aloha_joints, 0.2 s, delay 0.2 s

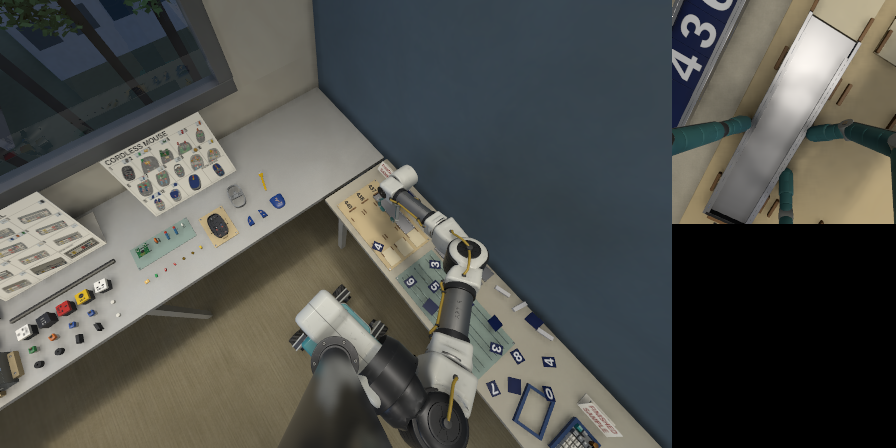R joints 76 -12 -110 62 84 -70 -91, 551 199 12, 0 -3 -100, -98 19 -1, 60, tips 0 -44 199, 25 17 192, -28 19 198. Torso joints 452. Base. Camera 22 37 1144, 26 25 -93, 69 -72 0
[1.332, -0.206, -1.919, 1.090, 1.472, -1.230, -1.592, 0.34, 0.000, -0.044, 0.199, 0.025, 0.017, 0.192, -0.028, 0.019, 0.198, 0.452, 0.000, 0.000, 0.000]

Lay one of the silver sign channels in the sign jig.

[1.341, -0.200, -1.915, 1.108, 1.474, -1.237, -1.583, 0.35, 0.000, -0.046, 0.199, 0.026, 0.018, 0.197, -0.029, 0.020, 0.199, 0.453, 0.000, 0.000, 0.000]
